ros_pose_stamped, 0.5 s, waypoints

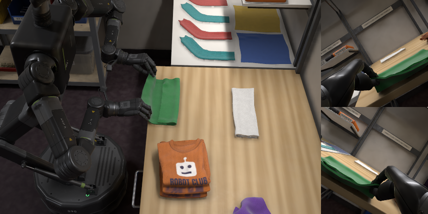R 412 -125 853, 64 17 -75, 76 3 65, 0, tips 16 38 125, 22 50 125, 6 50 125, -12 47 122, -28 49 109. L 417 111 856, 65 -17 -74, -75 3 -66, 0, tips 16 -41 126, 22 -52 126, 7 -55 128, -13 -47 121, -28 -49 109. Base. Camera 511 -1157 2009, -3 68 -74, 100 4 0
right_pose: {position: {x: 0.4118, y: -0.1250, z: 0.8531}, orientation: {x: 0.630, y: 0.691, z: 0.297, w: 0.193}}
right_gripper: {position: 0.0000}
right_thumb: {thumb_x: 0.0156, thumb_y: 0.0380, thumb_z: 0.1245}
right_index: {index_x: 0.0220, index_y: 0.0496, index_z: 0.1255}
right_middle: {middle_x: 0.0056, middle_y: 0.0503, middle_z: 0.1254}
right_ring: {ring_x: -0.0124, ring_y: 0.0469, ring_z: 0.1218}
right_little: {little_x: -0.0279, little_y: 0.0492, little_z: 0.1095}
left_pose: {position: {x: 0.4174, y: 0.1106, z: 0.8557}, orientation: {x: -0.627, y: 0.692, z: -0.302, w: 0.195}}
left_gripper: {position: 0.0000}
left_thumb: {thumb_x: 0.0161, thumb_y: -0.0409, thumb_z: 0.1256}
left_index: {index_x: 0.0218, index_y: -0.0518, index_z: 0.1261}
left_middle: {middle_x: 0.0065, middle_y: -0.0550, middle_z: 0.1276}
left_ring: {ring_x: -0.0125, ring_y: -0.0472, ring_z: 0.1212}
left_little: {little_x: -0.0281, little_y: -0.0489, little_z: 0.1094}
base: {forward: 0.0000, left: 0.0000, turn_left: 0.000}

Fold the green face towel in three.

right_pose: {position: {x: 0.4343, y: -0.1263, z: 0.8661}, orientation: {x: 0.668, y: 0.713, z: 0.198, w: 0.087}}
right_thumb: {thumb_x: 0.0220, thumb_y: 0.0822, thumb_z: 0.0972}
right_index: {index_x: 0.0172, index_y: 0.0231, index_z: 0.1109}
right_middle: {middle_x: 0.0049, middle_y: 0.0372, middle_z: 0.1179}
right_little: {little_x: -0.0278, little_y: 0.0496, little_z: 0.1094}
left_pose: {position: {x: 0.4428, y: 0.1099, z: 0.8691}, orientation: {x: -0.665, y: 0.713, z: -0.203, w: 0.088}}
left_gripper: {position: 0.0004}
left_thumb: {thumb_x: 0.0223, thumb_y: -0.0882, thumb_z: 0.0963}
left_index: {index_x: 0.0177, index_y: -0.0236, index_z: 0.1116}
left_middle: {middle_x: 0.0049, middle_y: -0.0382, middle_z: 0.1183}
left_ring: {ring_x: -0.0125, ring_y: -0.0476, ring_z: 0.1212}
left_little: {little_x: -0.0279, little_y: -0.0496, little_z: 0.1093}
base: {forward: 0.0000, left: -0.0001, turn_left: 0.000}
